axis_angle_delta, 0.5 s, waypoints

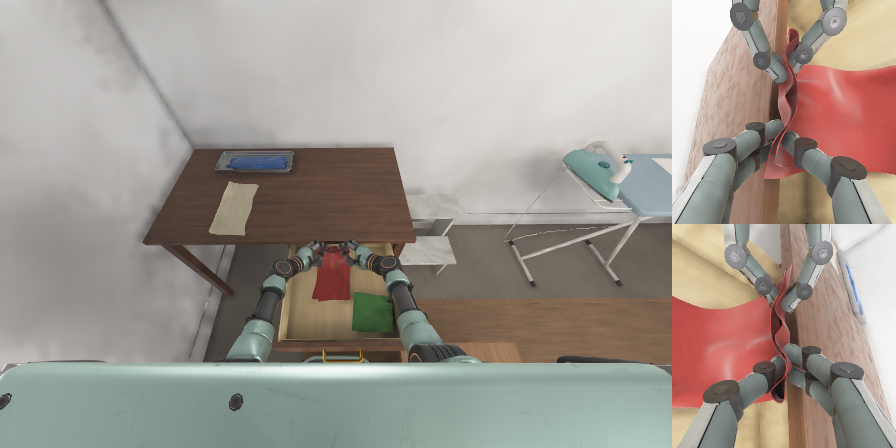R 551 -31 814, 59 63 -50, 64 1 77, 0, tips 0 -4 146, 12 7 148, -12 8 146. L 550 51 814, 66 -52 -55, -64 -1 -77, 0, tips 0 6 146, 12 -8 148, -12 -12 147. Base. Head 0 55. Camera 124 -6 1600, 57 0 -82, 0 -100 0

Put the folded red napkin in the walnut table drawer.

right position: -9.5 0.1 -5.5; rotation: 0.12 0.99 0.00 5.8; thumb: 0.0 1.8 -1.0; index: 0.0 -1.6 -0.7; middle: 0.0 -1.2 -0.5
left position: -9.4 0.2 -5.3; rotation: -0.05 0.99 -0.09 6.4; thumb: 0.0 -1.8 -1.0; index: 0.0 1.6 -0.7; middle: 0.0 1.5 -0.6
base: 0.0 0.0 0.0
head: 0.1 0.0
